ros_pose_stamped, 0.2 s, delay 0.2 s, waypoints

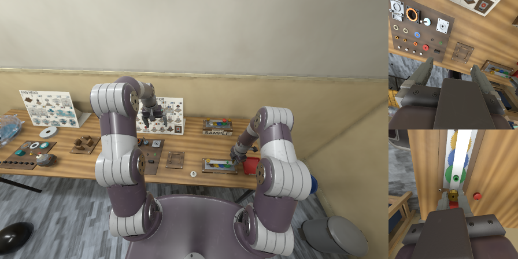R 419 -216 94, 0 0 -100, 93 37 0, 25. L 503 267 306, 0 0 -100, 18 -98 0, 94. Base. Camera 20 7 861, 64 6 -77, 9 -100 0
right_pose: {position: {x: 0.4194, y: -0.2160, z: 0.0943}, orientation: {x: 0.562, y: 0.827, z: 0.000, w: 0.003}}
right_gripper: {position: 0.0247}
left_pose: {position: {x: 0.5026, y: 0.2675, z: 0.3058}, orientation: {x: 0.996, y: 0.088, z: -0.001, w: 0.000}}
left_gripper: {position: 0.0940}
base: {forward: 0.0000, left: 0.0000, turn_left: 0.000}

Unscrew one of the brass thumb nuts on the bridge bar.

right_pose: {position: {x: 0.4192, y: -0.2150, z: 0.0938}, orientation: {x: 0.240, y: 0.971, z: 0.002, w: 0.005}}
right_gripper: {position: 0.0347}
left_pose: {position: {x: 0.5025, y: 0.2679, z: 0.3057}, orientation: {x: 0.996, y: 0.088, z: -0.002, w: 0.000}}
base: {forward: 0.0005, left: -0.0005, turn_left: 0.001}
